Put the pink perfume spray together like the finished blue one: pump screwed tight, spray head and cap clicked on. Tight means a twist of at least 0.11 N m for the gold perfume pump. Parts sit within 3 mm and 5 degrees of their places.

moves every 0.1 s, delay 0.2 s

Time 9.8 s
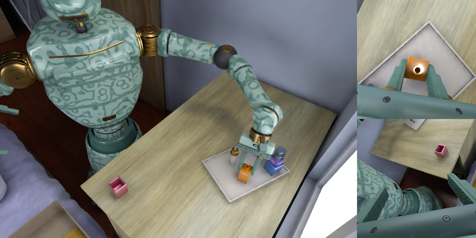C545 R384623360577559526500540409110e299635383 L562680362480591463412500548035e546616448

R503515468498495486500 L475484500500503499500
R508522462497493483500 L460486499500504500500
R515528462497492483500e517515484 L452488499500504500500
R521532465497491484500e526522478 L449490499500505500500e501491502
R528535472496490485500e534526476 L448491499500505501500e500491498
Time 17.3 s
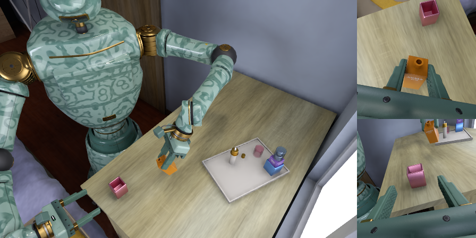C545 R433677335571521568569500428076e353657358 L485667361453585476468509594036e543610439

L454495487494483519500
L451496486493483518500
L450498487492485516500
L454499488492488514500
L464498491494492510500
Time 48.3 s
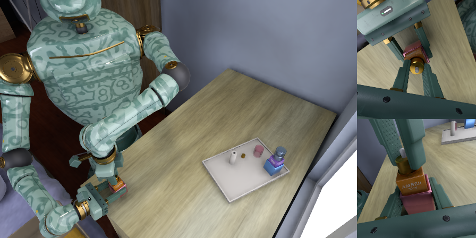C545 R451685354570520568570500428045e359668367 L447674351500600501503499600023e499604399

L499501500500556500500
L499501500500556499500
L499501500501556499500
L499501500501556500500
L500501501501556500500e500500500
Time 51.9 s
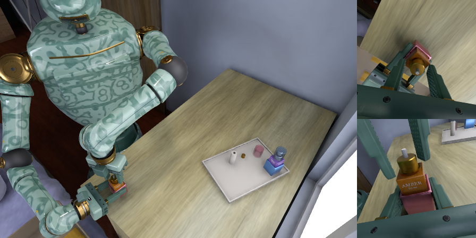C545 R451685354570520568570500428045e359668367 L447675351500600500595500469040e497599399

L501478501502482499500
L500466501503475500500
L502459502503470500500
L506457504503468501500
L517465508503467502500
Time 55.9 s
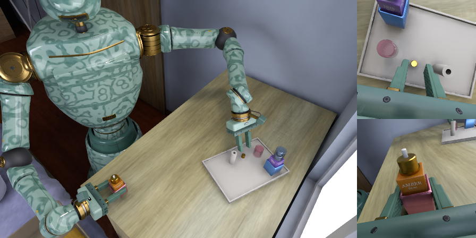C545 R451685354570520568570500428045e360668367 L567682388520591462411500454029e550612478

L503522497
L502518498
L500512499
L500506500
L500502500e501497497
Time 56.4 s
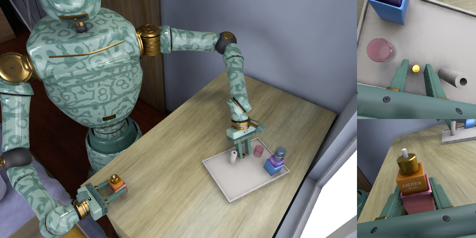C545 R451685354570520568570500428045e360668367 L568691387519591463411500454029e550615475

hold
hold
hold
L500499500500500500471
hold
hold
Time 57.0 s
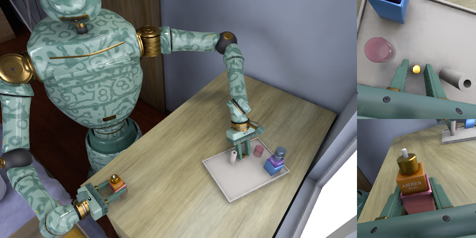C545 R451685354570520568570500428045e359669367 L568692387520591463411500454029e550615474

hold
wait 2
L499489501
L499477501500502500500
L499464500500505500500
L498455500500509500500
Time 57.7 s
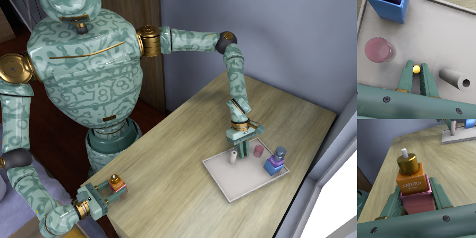C545 R451685354570520568570500428045e359669367 L568689387520591462411500454014e550613475

L492451498500511500500
L483453496500512501500
L469466491501512500500
L456481488501512500500
L450492486500512500500e500492485
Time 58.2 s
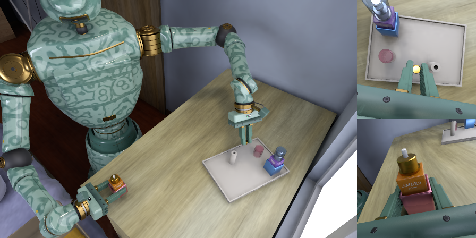C545 R451685354570520568570500428045e359668367 L564667386513590459405500469014e550609480

L448498485500511501500
L447500485500511501500
L447501486500511500500
L448500486500510500500
L448500486500510501500
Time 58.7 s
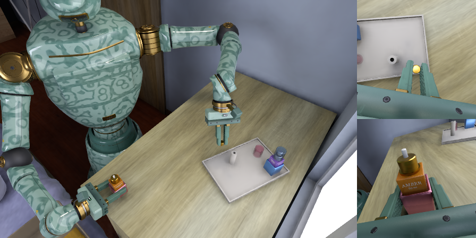C545 R451685354570520568570500428045e360668367 L538663378504591458400500490014e550605471

L448499486500510501500e495495467
L448499486500510500500e493492465
L448500485500510500500
L448500485499509500500
L448501486499509500500
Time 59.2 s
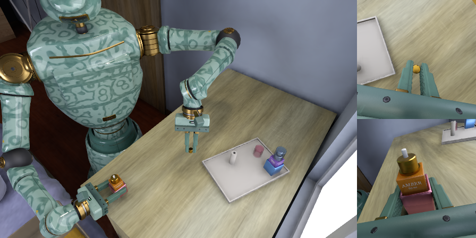C545 R451685354570520568570500428045e360668367 L509663370496591458400500509014e548603455

L448501486500508501500
L449502486500507501500
L449502485500507500500e476498460
L448502486500507500500e473497461
L449502486499506500500
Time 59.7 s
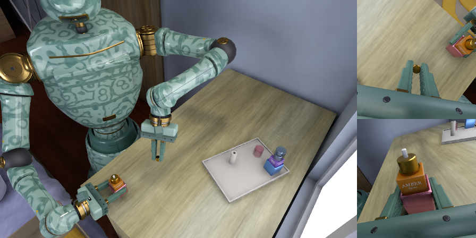C545 R451685354570520568570500428045e360668367 L481663362490591459403500525014e539603433

L452502487499505500500
L456502488500504500500
L467501491500503501500
L478501494499502501500
L490500497
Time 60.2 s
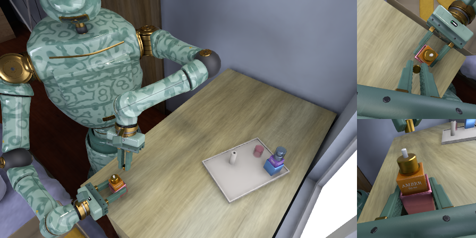C545 R451685354570520568570500428045e360668367 L454665355486591461406500535014e523603413

L497500499
hold
hold
L498502495
L496505491
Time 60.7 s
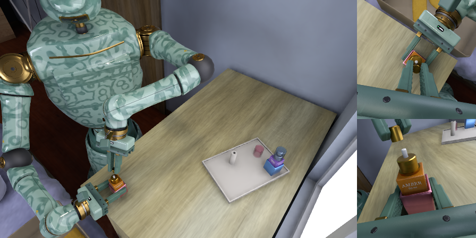C545 R451685354570520568570500428045e360668367 L448665353484590460407500536014e519603410

L497507493
L499507497
L500508500
L500511500
L500514500
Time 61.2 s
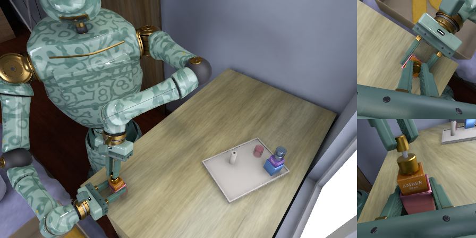C545 R451685354570520568570500428045e360668367 L447668350484590460407500536014e517605408

L500516500
L500516500
hold
L500507501
L500503501
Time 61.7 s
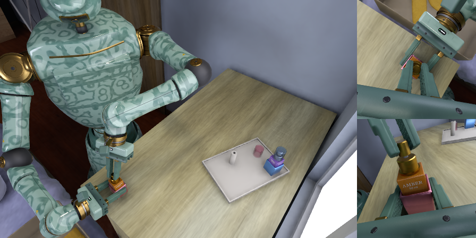C545 R451685354570520568570500428045e360668367 L447670350484590459407500536014e517607408

L500499501
L500495501
L500495500
hold
hold
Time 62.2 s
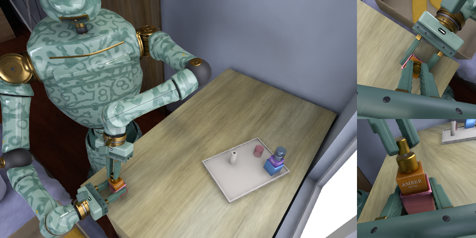C545 R451685354570520568570500428045e359668367 L447669350484591461407500536014e517606408

L500501500
L500503500
hold
L500500501500500500517
hold
hold
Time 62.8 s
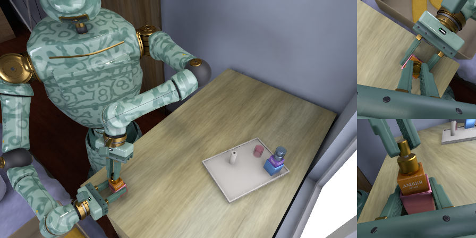C545 R451685354570520568570500428045e360668367 L447670350484591460407500536014e517607408

L500500500
L500499500
L500490500
L503481501500498500527
L519484506500494500500
L537493512500491500500
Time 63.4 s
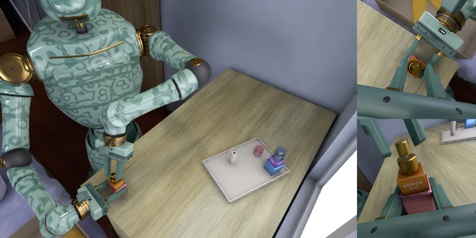C545 R451685354570520568570500428045e360668367 L447666350485591460407500536031e517604409

L548498515500490500500
L551500515500489500500e531495531
L552500515500489500500
L552500516501489500500
L552500516501489500500
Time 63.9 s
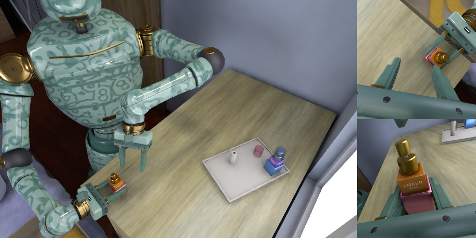C545 R451685354570520568570500428045e359668367 L469663356492590458402500519058e533602424

L551499516500489499500
L551499516500488499500
L551500516501488500500
L551501515501489500500
L551501515500490500500e511501536
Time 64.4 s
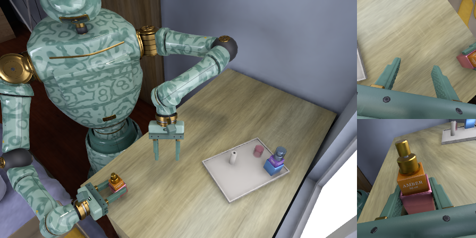C545 R451685354570520568570500428045e359668367 L494663364500590457400500500058e543603440

L551501516500490500500
L551502516500490499500
L551504515500490499500
L551505515500491500500
L551505516500491500500
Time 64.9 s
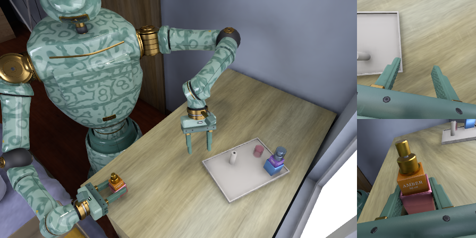C545 R451685354570520568570500428045e360668367 L523664373508591458402500481058e549604460

L550506516500492500500
L550508515500493499500
L550509515500493499500
L550510515500493500500e499501514
Re501501500 L549511515500494500500
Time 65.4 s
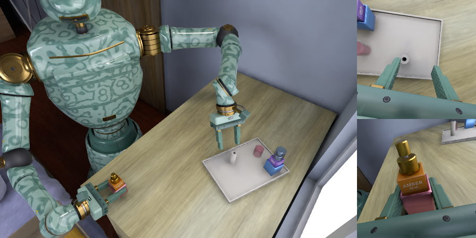C545 R451685354570520568570500428045e360668367 L551668381514591460406500466058e550608475

L546511514500495500500
L542512513501495500500
L532507510500496499500
L520505507
L510502503
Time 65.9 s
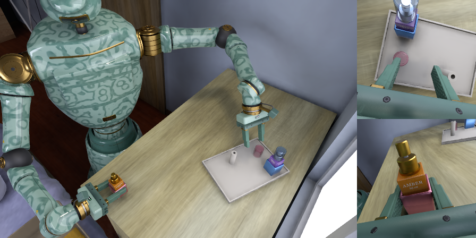C545 R451685354570520568570500428045e359669367 L576674389518591462410499456058e550611479

L503500501500499500500
hold
hold
L500508499
L501516497
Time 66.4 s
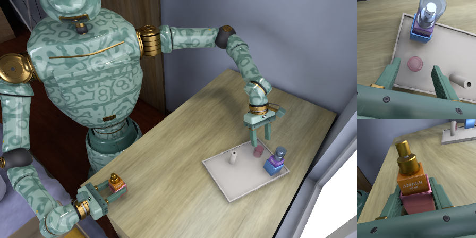C545 R451685354570520568570500428045e360668367 L582675391519591462411500454058e550611479

L502521497e501502490
L501522497
L501520497
L501517497
L501512498
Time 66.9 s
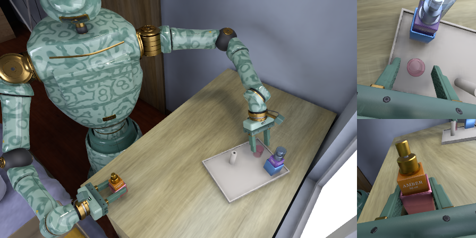C545 R451685354570520568570500428045e360668367 L583684390520591463411500454058e550612476

L500507500
hold
L500500500
L500500500500500500460
L500500500500500500460
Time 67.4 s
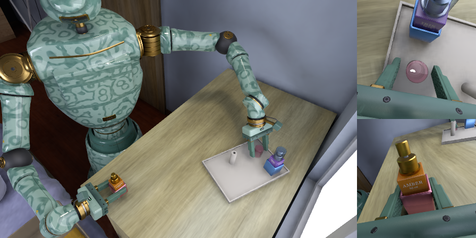C545 R451685354570520568570500428045e360668367 L583690389520591463411500454058e550614474

L500499500500500500460
L500499500500500500490
L500499500500500500490
L500500500500500500490
hold
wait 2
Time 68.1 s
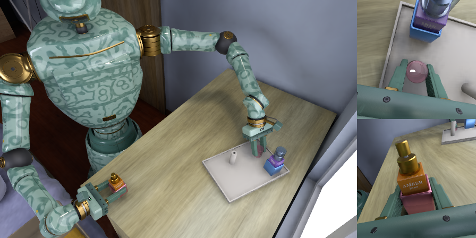C545 R451685354570520568570500428045e360668367 L583690389520591463411500454032e550614474

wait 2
L499488500500501500500
L498475500500502500500
L495463500500505500500
L490458498500509500500
L473467493500510500500
L457481489500510500500
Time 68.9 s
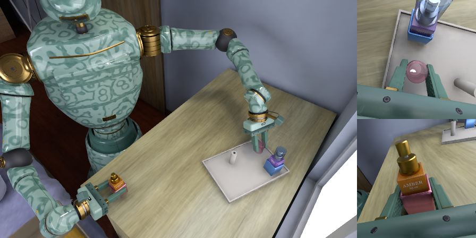C545 R451685354570520568570500428045e360668367 L582680389518590462410500457032e550612477

L449490487501510500500
L446493487501510500500
L445493487500510500500e500494490
L446494488500510501500e500493487
L446494487500510501500e500494483
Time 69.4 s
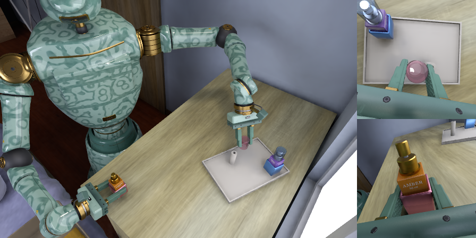C545 R451685354570520568570500428045e360668367 L557669382511591459403501477032e550608476

L446495487500510501500e500497480
L446493487500510500500e499496476
L446494488500510500500e498494474
L446494487500510501500
L446494488500509501500
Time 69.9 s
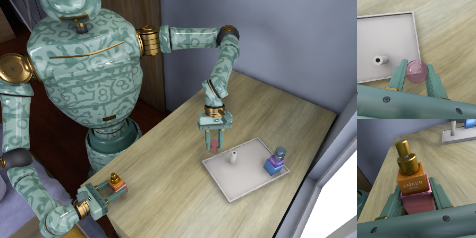C545 R451685354570520568570500428045e360668367 L528666375503591458400501495032e550605465

L446494488500509500500
L446494487500510500500
L447494487500510500500e488492463
L447494487499510501500e484490462
L446494487500510501500e481494460
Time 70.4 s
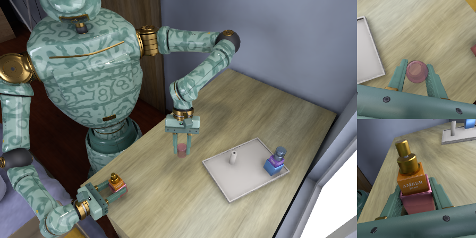C545 R451685354570520568570500428045e360668367 L501663369496591458401501511032e547603449

L447494487500509500500e478496460
L447495487500509500500e475496461
L447496488499508500500
L449499488499506500500
L454500489500505500500
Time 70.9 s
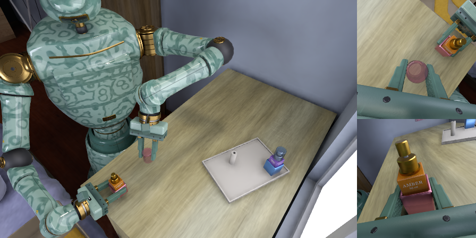C545 R451685354570520568570500428045e360668367 L472660362488591460404500528032e535599427

L464501492500504501500
L477501495
L490500498
L497500500500501500500
L500500500
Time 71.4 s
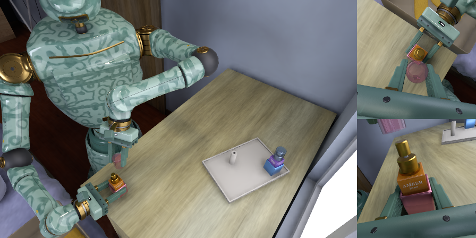C545 R451685354570520568570500428045e360668367 L450660357485591461407500536032e521600412

hold
hold
hold
L497501492
L493503484
L492508483
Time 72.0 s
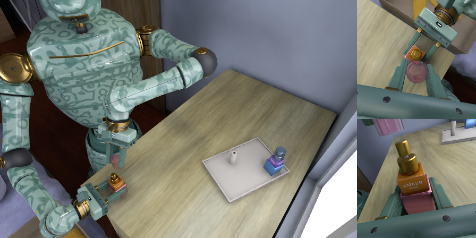C545 R451685354570520568570500428045e360668367 L449660357484591461407500537032e521600412

L494512486
L497513492
L500517498
L500513499
L500508500
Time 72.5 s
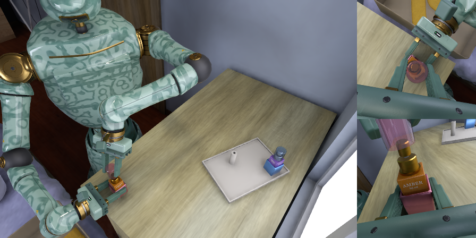C545 R451685354570520568570500428045e360668367 L446665350484591461407500537032e516603408

L500505501
hold
L500500500
hold
L500500500
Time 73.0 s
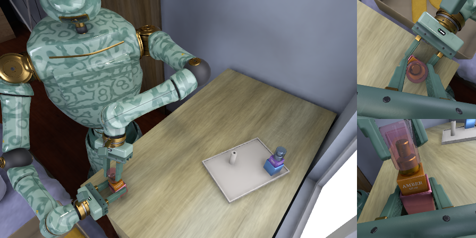C545 R451685354570520568570500428045e360668367 L446669349484591461407500537032e516606408

L500503500
L500507500
L500508500
L500508500
L500511500
L500514500
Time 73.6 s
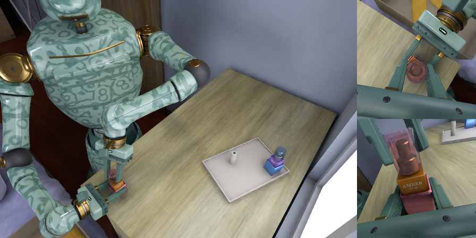C545 R451685354570520568570500428045e360668367 L446671349484591461407500537032e516607408

hold
hold
L500508500
L500504500
L500499500
